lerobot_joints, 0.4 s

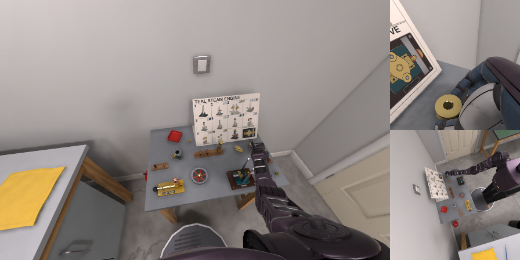R joints 20 20 16 47 -17 -21 92, 546 -467 11, 66 10 -74, 16 -99 1, 21, tips 14 16 105, 13 62 105, 5 37 62, -8 34 55, -18 33 50. Torso joints 751. Base. Camera 128 -16 710, 65 -11 -75, -17 -99 0
{"j1.pos": 19.9, "j2.pos": 20.1, "j3.pos": 16.1, "j4.pos": 46.6, "j5.pos": -17.4, "j6.pos": -21.4, "j7.pos": 92.3, "grip.pos": 26, "thumb_x.pos": 13.7, "thumb_y.pos": 15.6, "thumb_z.pos": 104.6, "index_x.pos": 12.5, "index_y.pos": 61.9, "index_z.pos": 105.2, "middle_x.pos": 5.4, "middle_y.pos": 37.0, "middle_z.pos": 62.4, "ring_x.pos": -8.1, "ring_y.pos": 33.8, "ring_z.pos": 55.5, "little_x.pos": -17.7, "little_y.pos": 32.9, "little_z.pos": 50.1, "t1.pos": 750.9, "forward.pos": 0.0, "left.pos": 0.0, "turn_left.pos": 0.0}

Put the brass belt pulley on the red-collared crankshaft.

{"j1.pos": 20.0, "j2.pos": 20.1, "j3.pos": 16.2, "j4.pos": 46.3, "j5.pos": -17.6, "j6.pos": -21.3, "j7.pos": 92.3, "grip.pos": 3, "thumb_x.pos": 12.9, "thumb_y.pos": 28.1, "thumb_z.pos": 102.9, "index_x.pos": 13.5, "index_y.pos": 48.4, "index_z.pos": 103.6, "middle_x.pos": 5.4, "middle_y.pos": 37.0, "middle_z.pos": 60.4, "ring_x.pos": -8.1, "ring_y.pos": 33.8, "ring_z.pos": 53.5, "little_x.pos": -17.7, "little_y.pos": 32.9, "little_z.pos": 48.1, "t1.pos": 750.9, "forward.pos": 0.0, "left.pos": 0.0, "turn_left.pos": 0.0}
